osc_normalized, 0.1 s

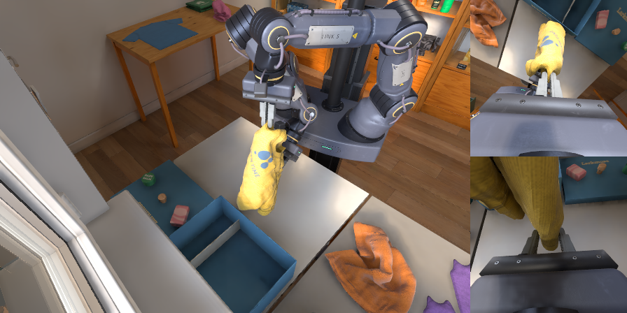R 441 -53 109, 75 -17 -64, -23 -97 0, 39. L 488 -36 363, 1 0 -100, 21 -98 0, 5. Base. Camera 977 216 814, -55 -41 -72, -54 84 -6

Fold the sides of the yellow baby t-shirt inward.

[0.000, 0.000, 0.000, 0.000, 0.000, 0.000, 0.43, 0.000, 0.000, 0.000, 0.000, 0.000, 0.000, 0.94, 0.000, 0.000, 0.000]
